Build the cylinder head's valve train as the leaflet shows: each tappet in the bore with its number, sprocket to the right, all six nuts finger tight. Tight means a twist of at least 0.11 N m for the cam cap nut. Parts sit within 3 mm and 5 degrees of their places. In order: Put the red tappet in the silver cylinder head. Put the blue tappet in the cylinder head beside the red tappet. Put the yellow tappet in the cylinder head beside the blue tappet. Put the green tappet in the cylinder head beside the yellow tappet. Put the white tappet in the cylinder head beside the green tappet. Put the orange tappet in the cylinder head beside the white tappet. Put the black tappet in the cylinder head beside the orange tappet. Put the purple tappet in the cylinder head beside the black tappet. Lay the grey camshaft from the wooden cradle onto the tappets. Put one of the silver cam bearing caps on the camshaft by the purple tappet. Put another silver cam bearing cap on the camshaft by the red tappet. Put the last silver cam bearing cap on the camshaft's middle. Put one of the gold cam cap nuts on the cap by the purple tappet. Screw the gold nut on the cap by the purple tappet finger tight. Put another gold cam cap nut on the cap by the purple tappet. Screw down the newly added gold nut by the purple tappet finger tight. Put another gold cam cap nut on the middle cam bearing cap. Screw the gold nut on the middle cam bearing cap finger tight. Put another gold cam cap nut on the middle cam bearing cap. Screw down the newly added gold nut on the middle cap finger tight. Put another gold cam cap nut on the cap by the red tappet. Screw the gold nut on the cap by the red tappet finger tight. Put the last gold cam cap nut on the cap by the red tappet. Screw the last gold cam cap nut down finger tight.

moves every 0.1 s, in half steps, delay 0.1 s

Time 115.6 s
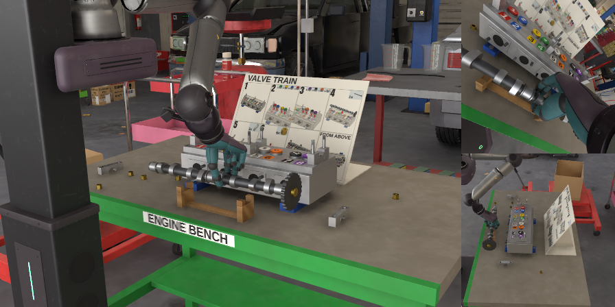C515 R496599558500600500558500581017t515533623i524567625m507564625r490543556l478542551e491498603

R514408521e468410529
R522398531
R531394542500502500500
R540396555
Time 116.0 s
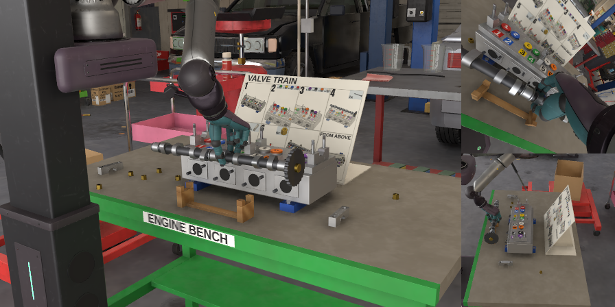C515 R499586562500600500558500581017t515533623i524567625m507563625r490543556l478542551e486486607

R546404565e418370522
R551416572501502498500e417382515
R556428577e420398507
R557442579e430416501
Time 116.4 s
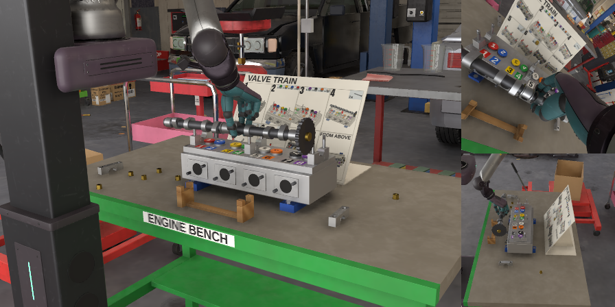C515 R507572573500600500559500581017t515533623i524567625m507563625r490543556l478542551e475465611

R557454579e439434501
R554470576502502501500e454456502
R550482570
R544496560t504525489m498487493
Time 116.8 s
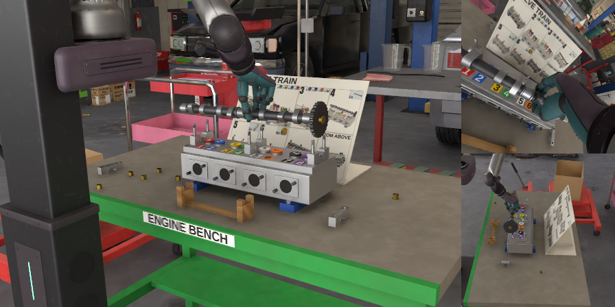C515 R516567586499600500560500580017t515533623i524567625m507563625r490543556l478542551e465455612

R537508552501500498500
R528518538
R519524525
R510520512t503526489m500488495
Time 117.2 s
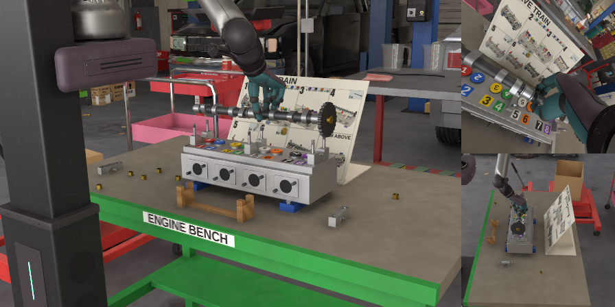C515 R522570595500600500560500580017t516533623i523567625m505563624r490543556l478542551e464455612

R504512504
hold
hold
hold
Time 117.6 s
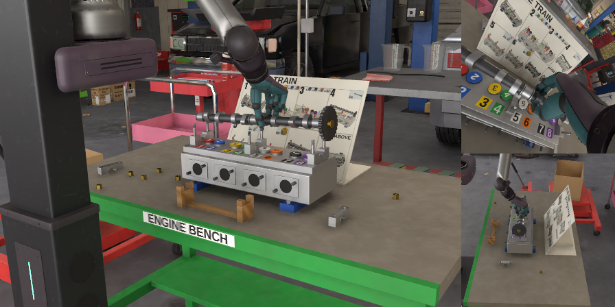C515 R523574596500600500560500580017t516533623i523567625m506563625r490543556l478542551e465459613

hold
hold
hold
R499488497
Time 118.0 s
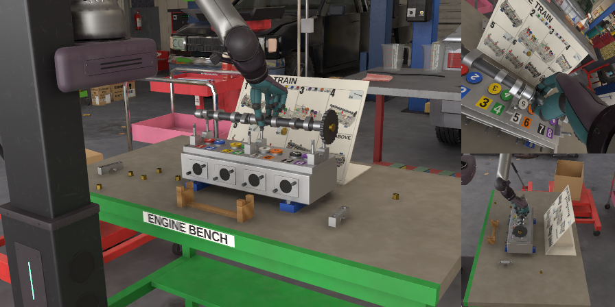C515 R523574596500600500560500580017t515533623i523567625m506563625r490543556l478542551e465459613

hold
hold
hold
R499492497502500501500
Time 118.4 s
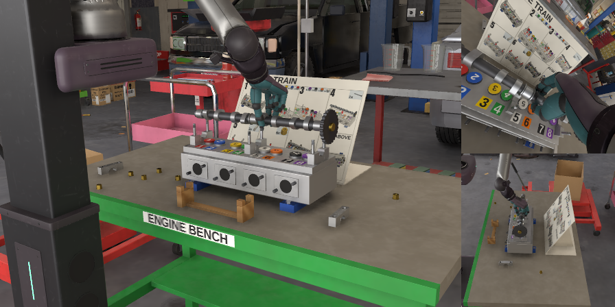C515 R523574596500600500560500580017t515533623i523567625m506563625r490543556l478542551e465459613

R499496497
R499500497504500502500e506514501
R499504497e506510501
R500510496e508512502
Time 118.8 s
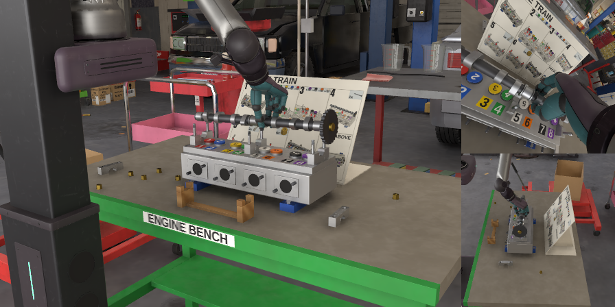C515 R523575596499600501560500580017t515533623i523567625m506563625r490543556l478542551e466460613

R497518496501500503500t504526489m500488494e511516501
R499524497e509522504
R499526497
R499528497
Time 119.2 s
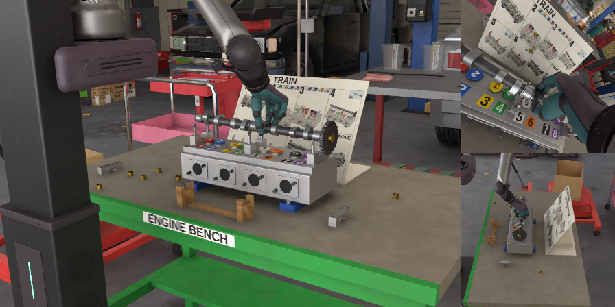C515 R523580596498600501560500580017t516533623i524567625m506563625r490543556l478542551e468464614

R499526497501500498500
R499524497
R499518497
R499514497
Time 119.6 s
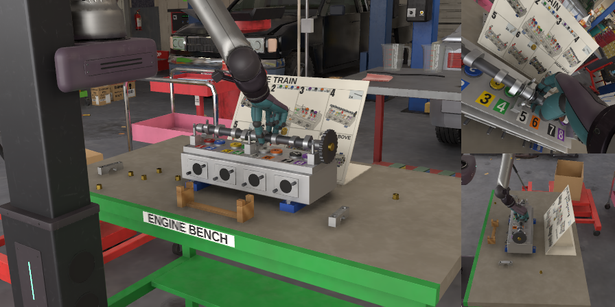C515 R523586596498600501560500580017t516533623i524567625m507563625r490543556l478542551e470470615

R499506497
R499502497
hold
Rt505526489i498484495m499488494
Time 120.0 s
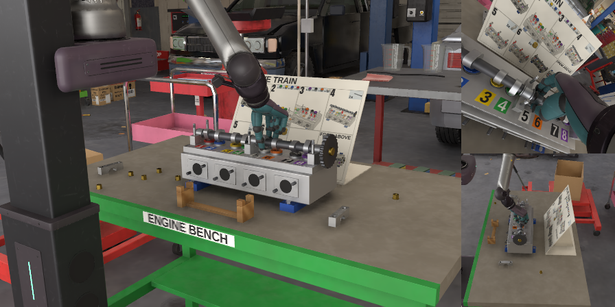C515 R523588596498600502560500580017t516533623i524567625m507563625r490543556l478542551e471472615

hold
hold
R498502499t502514495i499492498m499494497
Rt499500500i499500500m500500501
Rt500498500i500502500m500502500
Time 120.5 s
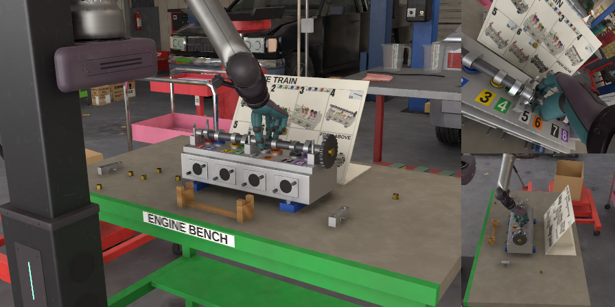C515 R523589596499600502560499580018t516532623i524567625m506563624r490543556l478542551e471473615

Rt500497500i500505500m501505501
R497502496t500490500i500511500m500512501r500499502l500499501
Rt500486500i500511500m500515501r500497503l500500503
Rt500489501i500505500m500515502r500498506l500499504
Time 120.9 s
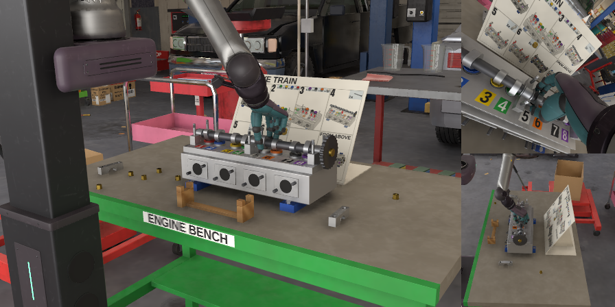C515 R523589596499600502560500580032t516525624i523575626m507570624r490542557l478541552e471473615

Rt500495501m500505501r500499504l501497504
Ri500498500m500499500r500500503l501498505
Rr500500502
Ri500499500r500500502
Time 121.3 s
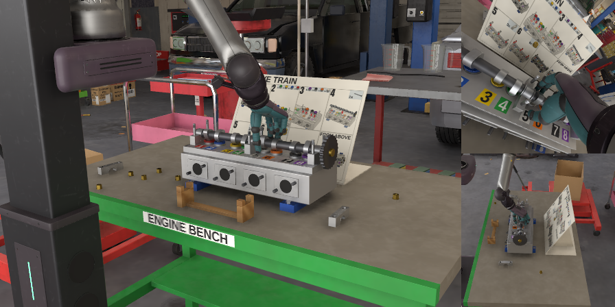C515 R523589596498600501560500580045t515517625i523577626m506578625r490540562l478539557e471473615

Rm500499500r500500502l500500502
R499496497r500500502
Rr500500502
Rr500500502
hold
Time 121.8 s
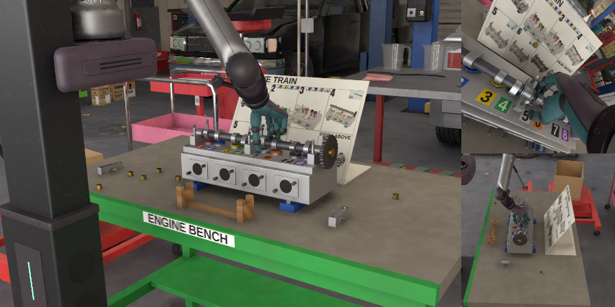C515 R523589596498600501560500580044t515517625i523576626m506576625r490540565l478539560e471473615

hold
R501482498
R501462498e487470500
R501440498e482450496
R500426496e477438493
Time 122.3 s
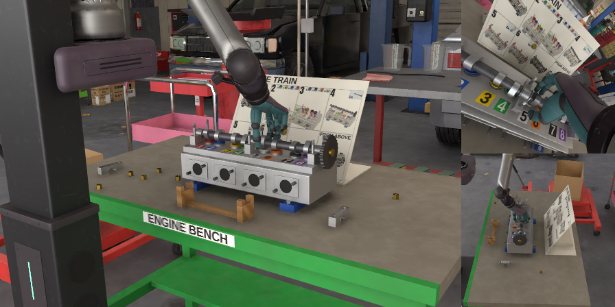C515 R523585596499600501560500580044t515517625i523576626m506576625r490540566l478539560e471471615

R509422487e487436487
R520424472
R541424444500498500500
R560424418
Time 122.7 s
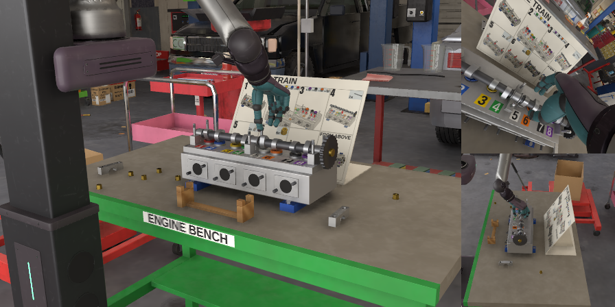C515 R525573594499600502560500580044t515517625i523576626m506576625r490540566l478539560e468461613

R579428394e574474445
R588440381500498500500e588492439
R595462371500496500500e602514434
R596486369498496499500e611532425
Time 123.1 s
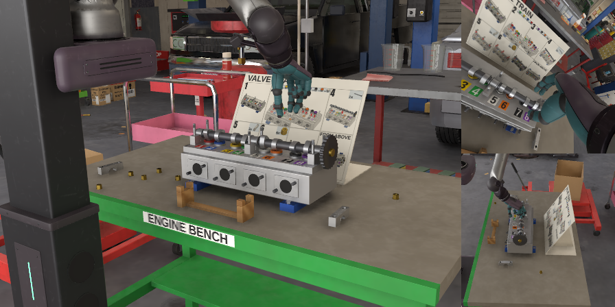C515 R538562577499600501559499581044t515517625i523576626m506576625r490540566l478539560e478455605

R595522371498496499500e615558421
R588554381498496499500
R576590397
R560618416501496498500
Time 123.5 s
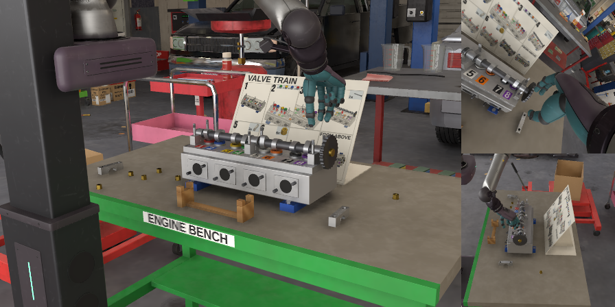C515 R553566557499600500557500582044t515517625i523576626m506576625r490540566l478539560e497463592

R543640436e567614433
R531650455499498497500e553624439
R519650471499498497500
R510638485
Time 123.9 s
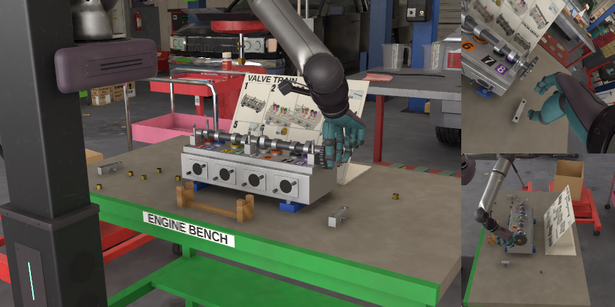C515 R561588546499600500555500583044t515517625i523576626m506576625r490540566l478539560e510481579

R502612492
R499580497
R498546499
hold
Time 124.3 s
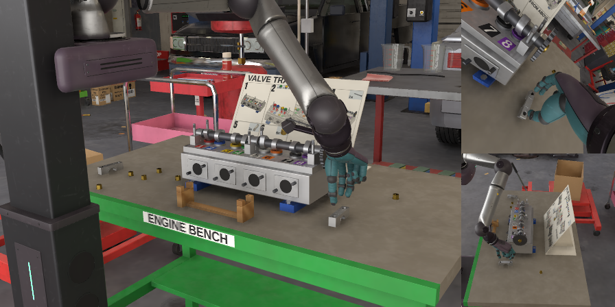C515 R562607544499600500555500584044t515517625i523576626m506576625r490540566l478539560e513496573

R497506501
hold
R498500499
R498500499500498500500
hold
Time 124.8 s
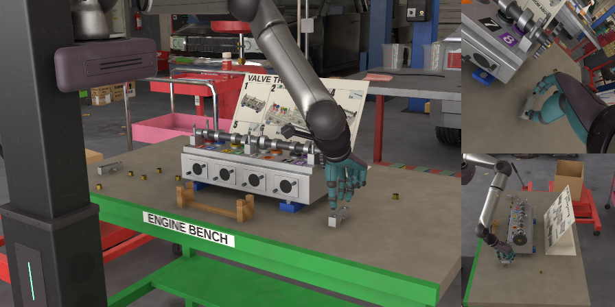C515 R562608544500600500555500583044t515517625i523576626m506576625r490540566l478539560e513498572

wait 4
R497498501
hold
hold
Rt499499500i500501500m500499500
Rt500493501i499509502m499491497
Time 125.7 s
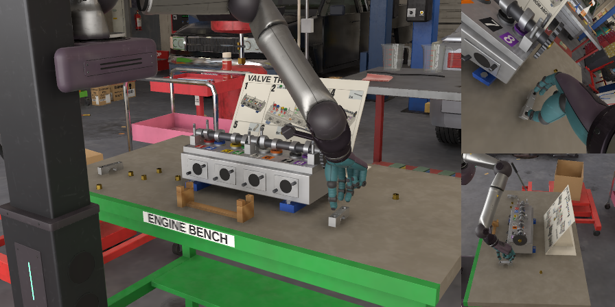C515 R562608545500600500554500584044t515517625i523576626m506576625r490540566l478539560e513498572

Rt500483501i496519501m499475480
Rt500476499i494522499m499469459
Rt500477497i494520496m500478459
Ri498512497m500492471
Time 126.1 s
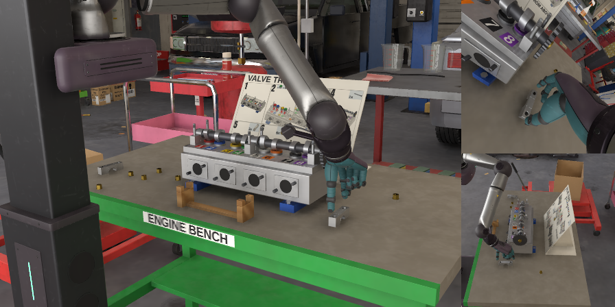C515 R562608545500600500554500584058t515498625i519597626m505547596r490540566l478539560e513498572

Ri497506498m501499488
Rm501500494
hold
hold
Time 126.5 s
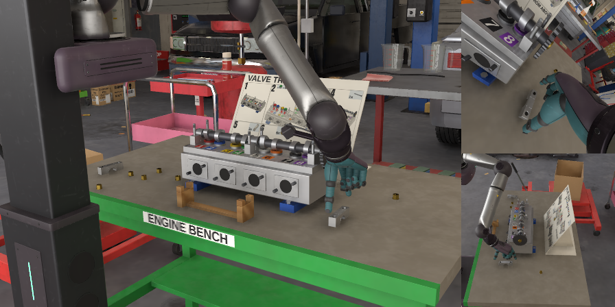C515 R562608545500600500554500584072t515488623i515605624m506544575r490540566l478539560e513498572

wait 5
R496512498t500505502i500496502
R495526497
R496538496
R496536496
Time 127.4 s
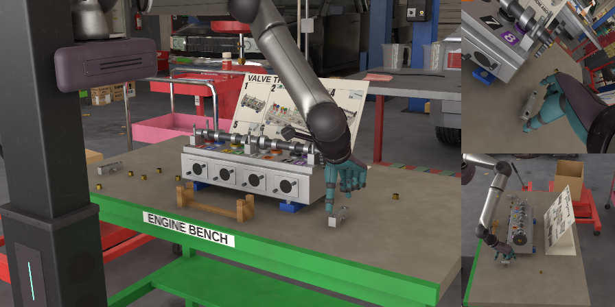C515 R562610545500600500554500584067t515491624i515603625m506544575r490540566l478539560e514499572

R499526497
R496516498
hold
hold
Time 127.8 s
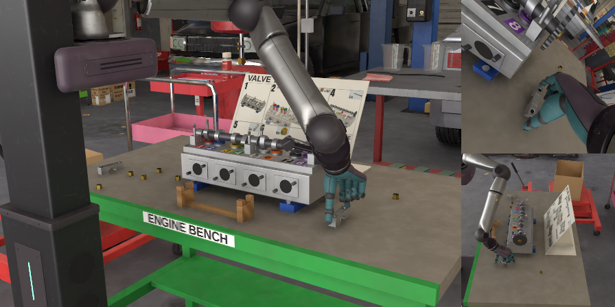C515 R562615544500600500554500584065t515493624i515601625m506544575r490540566l478539560e514503570

hold
R497500501t500505500i500493500
Rt500511500i500487500
Rt500511500i500488500
R498500499t500510500i500495500
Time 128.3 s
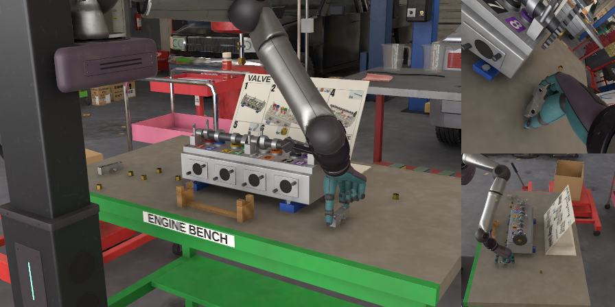C515 R562616544500600500554500584056t515498625i515594626m506544575r490540566l478539560e514503570

Rt500501500
Rt500505501i500492501m500500498r500500498l501500498
Rt500509501i500486501m500500497r500500497
R498496499m500500497l501501497
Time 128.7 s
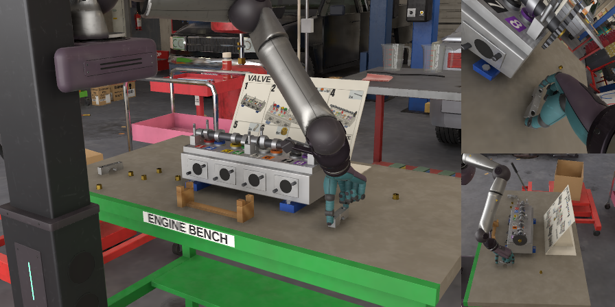C515 R562616544500600500554500584053t515500624i515592625m506544574r490540566l478539559e514503570

R498480499t500512501m500500497r500500497
R498460499i501489500m500500497r500500497l501500497e496476516
R499430502t500513501m500500497l500500498e493456528
R496406503500502500500m500500497r500500497l500500498
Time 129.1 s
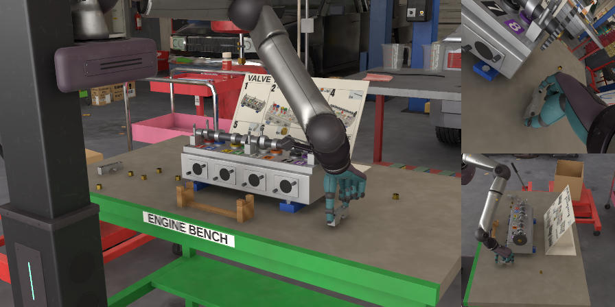C515 R562614544500600500554500584052t515500625i515590626m506544570r490540562l479540556e514502570

R496378507m500500497l500500498
R496368509500502500500
R496396509500502500500t501512501m500500497r500501498l500501498
R496442504
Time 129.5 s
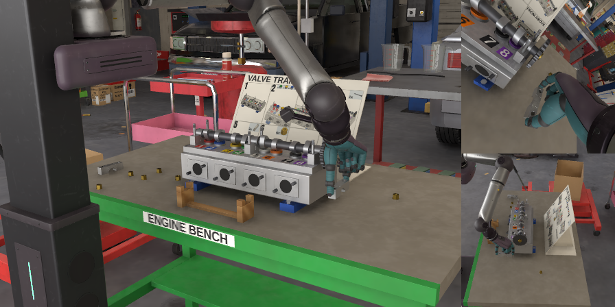C515 R562596545500600500555500583051t515501625i515591625m506544567r490540559l479540554e512489576

hold
R498494499m500501498r499501498l500501499
hold
hold
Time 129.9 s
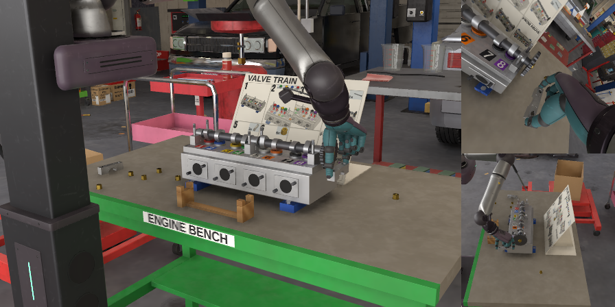C515 R561589546500600500556500583052t515501625i515590625m506544564r490541557l478541552e511484578

R496478504i501488500r500502499l500501499
R496458509
R495432515500502500500
R492416521e473442531
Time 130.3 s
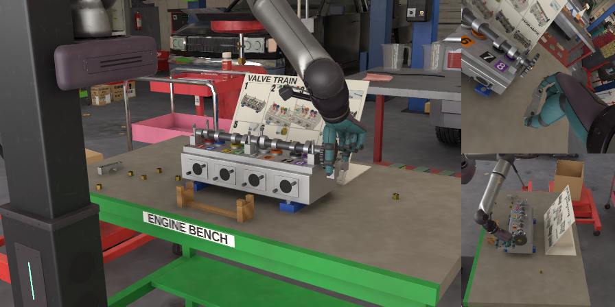C515 R561587546500600500556500583052t515500625i515590625m506545563r490543556l478542551e510482579

R487396540e457426546
R481386562500502500500e440416557
R475402586e429420567
R470436601500504500500
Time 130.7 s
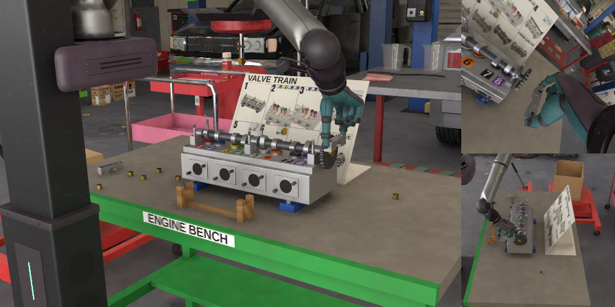C515 R560571552500600500557500582052t515500625i515590625m506545563r490543556l478542551e504471586

R469486603
R472522593
R480540568
R486542542
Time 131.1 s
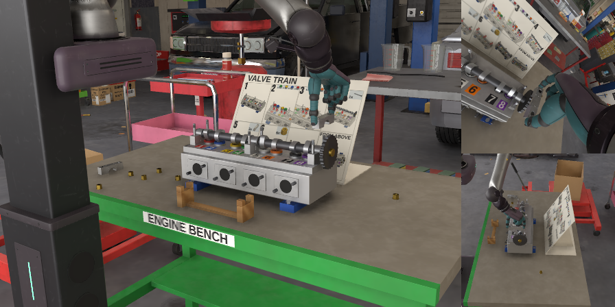C515 R555565569500600500558500581052t515500625i515590625m506545563r490543556l478542551e494463596

R493528519
R496514507
hold
hold
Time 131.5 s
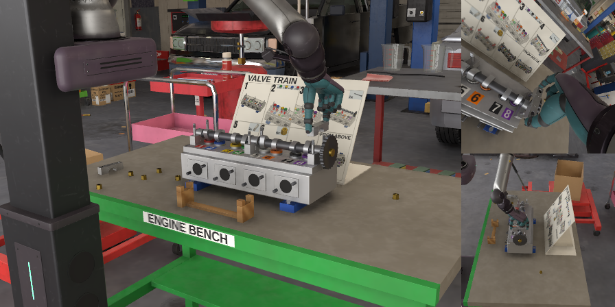C515 R554571574500600500558500581052t515500625i515590625m506545563r490543556l478542551e492466598

hold
R499504502500502500500
R502510505
hold
hold
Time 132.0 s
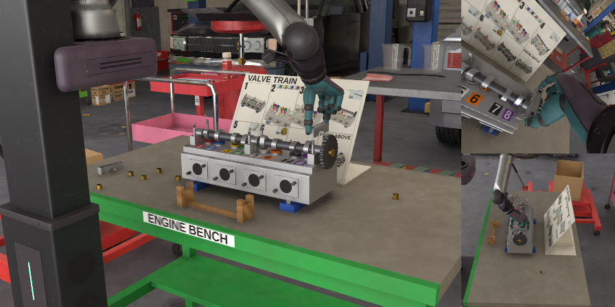C515 R554572575500600500559500581052t515500625i515590625m506545563r490543556l478542551e492466599

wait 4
R501500498
R501504498
R501510498
R499518497
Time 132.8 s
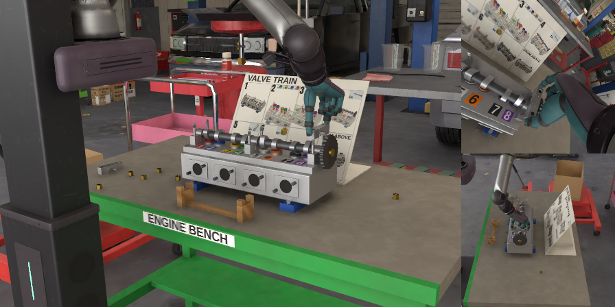C515 R555573575500600500559500581052t515500625i515590625m506545563r490543556l478542551e492467599

R498526499e505526503
R498534499
R498534499
R498530499
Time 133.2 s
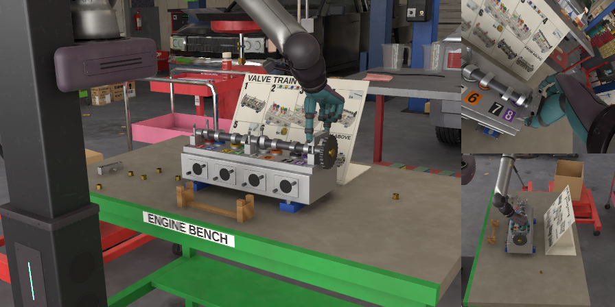C515 R555578575500600500559500581052t515500625i515590625m506545563r490543556l478542551e493470599

R499522497
R498516499
hold
hold
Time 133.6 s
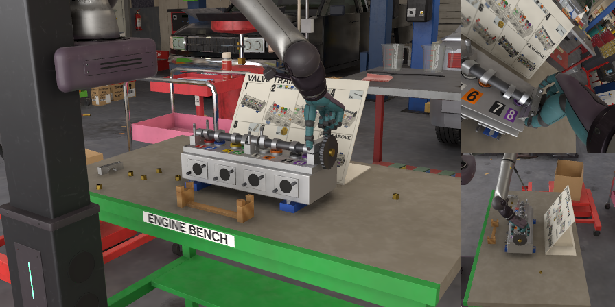C515 R555582575500600500559500581052t515500625i515590625m506545563r490543556l478542551e495473598

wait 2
Rt500506501i500494501
Rt500501500i500499500
Rt500498500i500502500
Rt500496500i500504500
Rt500490499i500512499m500499503r500499502l500499501
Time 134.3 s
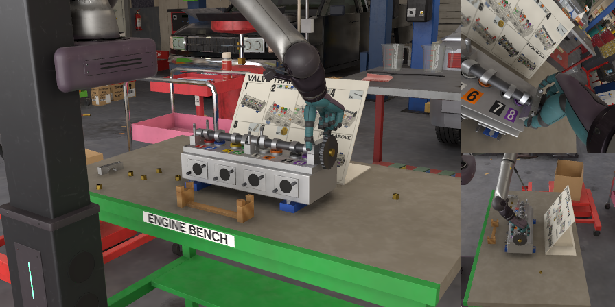C515 R555582575500600500559500581055t515498625i515592625m506545563r490543556l478542551e495474598

Rt500490498i500512499m500499506r500496504l501498505
Ri500510498r500499505l500498503
Rm500500506r500499503l501498505
Ri500501500m500500506r500501505l500500503
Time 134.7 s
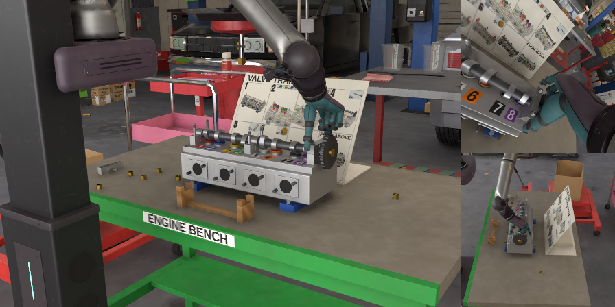C515 R555582575500600500559500581071t515488623i515605624m506544569r490541560l478540554e495474598

R499488497
R499470497l500500502
R493454501500502500500r500500502
R480446508
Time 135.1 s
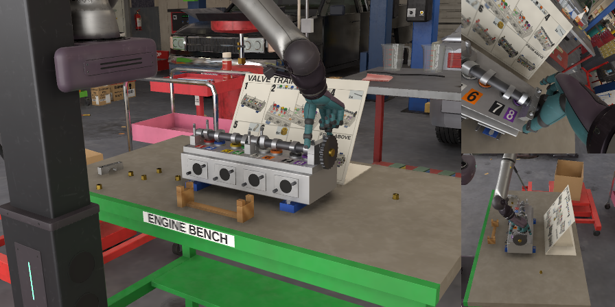C515 R555579575500600500559500581072t515488623i515606624m506544574r490541564l478540558e494473598

R454450522l501500501e456456525
R423456538r500499501e433450541
R393466554500502500500e411448550
R371474566l500499501e393446554
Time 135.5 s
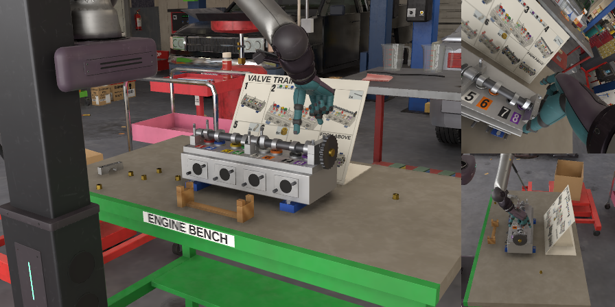C515 R547571579500600500559500580072t515488623i515606624m506544574r490541565l479540559e488465602

R357482572500502500500e381448551
R353488572500502500500e372452546
R350494573e367456539
R353498572499504502500e361462532
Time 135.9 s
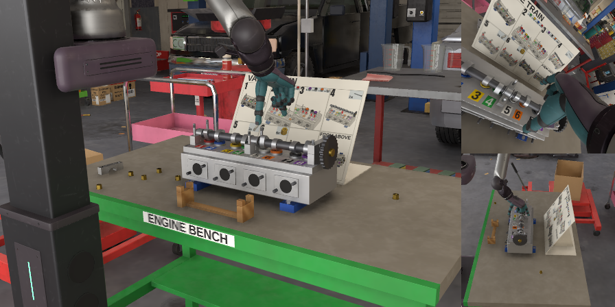C515 R524569591501600500561500579072t515488623i515606624m506544574r490540566l478539560e469456610

R353500572e354464524
R353502572500504500500e349468512
R353506572500504500500e345474502
R354510570e341478493
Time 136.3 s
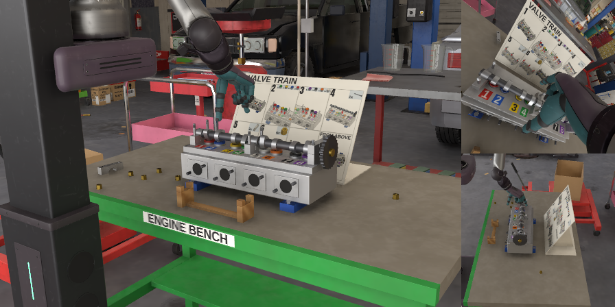C515 R500569604500600500562500578072t515488623i515606624m506544574r490540566l478539560e446450615

R354512570500504500500e338484480
R354516570e339488469
R355518571502504501500e342494458
R355522571502504501500e347502449
